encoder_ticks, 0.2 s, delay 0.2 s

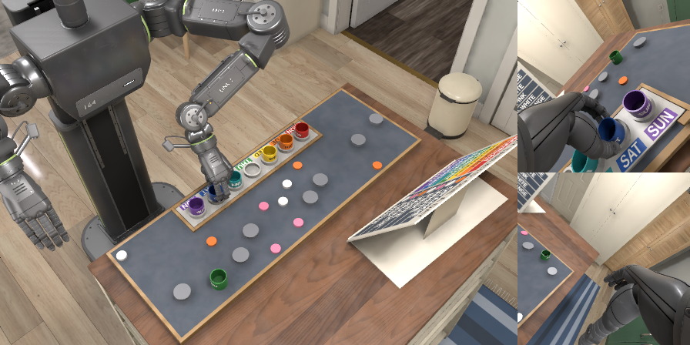R joints -7 120 25 115 101 -61 39, 472 -318 310, 0 0 -100, 100 0 0, 81, tips 13 -10 103, 18 89 104, 3 90 105, -11 90 102, -24 88 86. L joints 99 32 -115 124 46 -70 98, 464 55 58, 0 0 -100, -99 12 0, 37, tips 13 -13 105, 21 -63 106, 5 -63 106, -9 -36 47, -18 -35 42. Torso joints 727. Camera 1142 -370 1106, -48 40 -78, 67 74 -3
1964,3409,2337,3351,3199,1350,2493,81,13,-10,103,18,89,104,3,90,105,-11,90,102,-24,88,86,3180,2416,745,3462,2571,1248,3167,37,13,-13,105,21,-63,106,5,-63,106,-9,-36,47,-18,-35,42,727

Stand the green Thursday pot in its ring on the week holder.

1963,3408,2336,3352,3198,1351,2494,81,13,-10,103,18,89,104,3,90,105,-11,90,102,-24,88,86,3232,2393,781,3397,2671,1300,3052,51,13,-8,105,20,-71,106,5,-71,106,-9,-35,53,-19,-34,48,727
